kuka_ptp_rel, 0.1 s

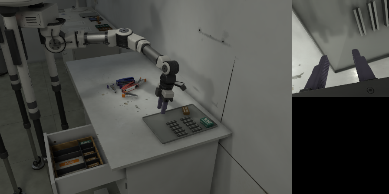R joints -17 91 100 68 76 84 -71, 812 -191 209, -16 -6 -99, 37 -93 0, 43. Torso joints 608. Base. Camera 843 -1331 942, -8 86 -50, 100 9 0

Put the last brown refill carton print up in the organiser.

PTP_REL {A1 -0.39, A2 -0.21, A3 -0.11, A4 -2.53, A5 -0.92, A6 -0.76, A7 -5.87}
